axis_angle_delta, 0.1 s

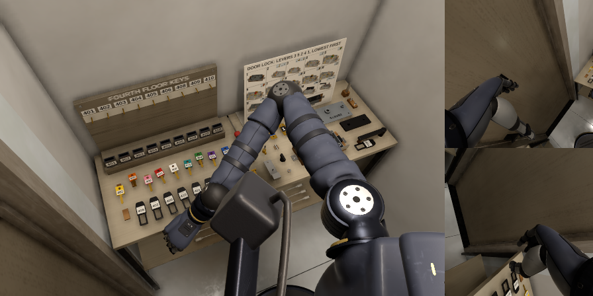R 452 -267 144, 31 -22 -93, 58 82 0, 23, tips 15 21 124, 15 73 125, 6 44 74, -10 40 66, -21 39 60. L 410 49 762, 0 0 -100, -100 0 0, 96, tips 15 12 123, 21 -106 124, 4 -106 125, -13 -107 122, -28 -104 102. Base. Camera 338 17 1061, -2 -55 -84, -100 2 1

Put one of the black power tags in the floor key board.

right position: 0.2 0.0 -0.1; rotation: 0.35 0.92 0.20 0.1; thumb: 0.1 0.0 0.0; index: 0.0 0.0 0.0; middle: 0.0 0.0 0.0; ring: 0.0 0.0 0.0; little: 0.1 0.1 0.0
left position: 0.2 -0.1 0.0; rotation: 0.17 0.96 0.22 0.1
base: 1.2 0.0 -2.5
